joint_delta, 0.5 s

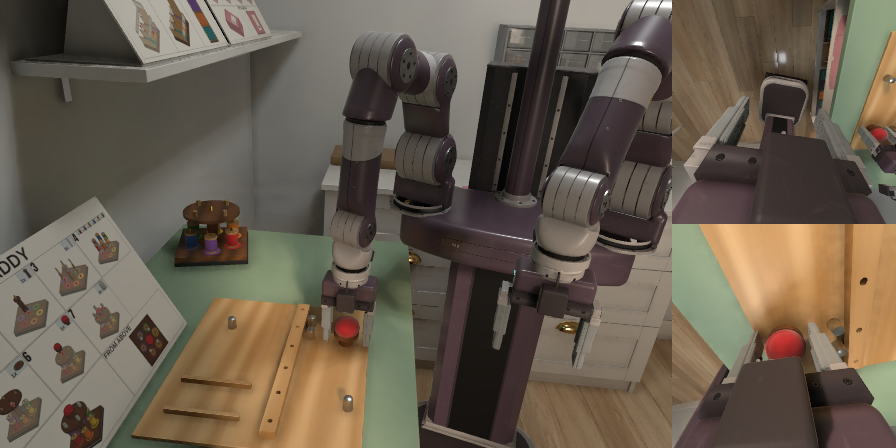R joints 15 13 52 111 -2 5 -22, 303 -257 809, 0 0 -100, 16 -99 0, 66. L joints -21 16 23 100 0 41 21, 410 55 955, 0 0 -100, 0 -100 0, 94. Torso joints 683. Base. Camera 1037 -24 1377, -86 -31 -41, -36 93 4

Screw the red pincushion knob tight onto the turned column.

R502502499500506500492473 L500501500499500500500500
